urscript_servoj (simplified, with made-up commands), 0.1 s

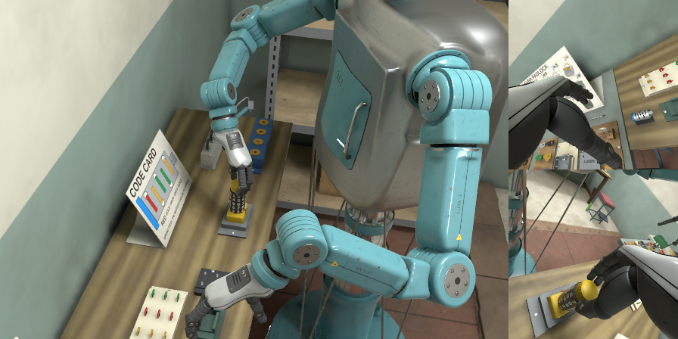R joints 50 40 -77 106 79 -55 -44, 332 -73 925, 1 0 -100, -18 98 -1, 40, tips 15 19 125, 21 73 126, 4 74 126. L joints 12 37 9 112 37 -84 6, 457 396 1029, 0 0 -100, -100 0 0, 96, tips 15 12 123, 21 -106 124, 4 -106 125. Torso joints 432. Base. Camera 589 965 1833, -21 -75 -63, -97 24 5
right: servoj([0.8734, 0.6915, -1.3499, 1.8551, 1.3813, -0.9624, -0.7742])
right: rq_move(150)
right: set_thumb([0.015, 0.019, 0.125])
right: set_index([0.021, 0.073, 0.126])
right: set_middle([0.004, 0.074, 0.126])
left: servoj([0.2020, 0.6422, 0.1498, 1.9470, 0.6379, -1.4694, 0.1098])
left: rq_move(0)
left: set_thumb([0.015, 0.012, 0.123])
left: set_index([0.021, -0.106, 0.124])
left: set_middle([0.004, -0.106, 0.125])
set_torso([0.432])
set_base([0.000, 0.000, 0.0000])

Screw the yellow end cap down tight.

right: servoj([0.9640, 0.5633, -1.3852, 1.6567, 1.6316, -1.2046, -1.2899])
left: servoj([0.2019, 0.6424, 0.1507, 1.9465, 0.6393, -1.4691, 0.1092])
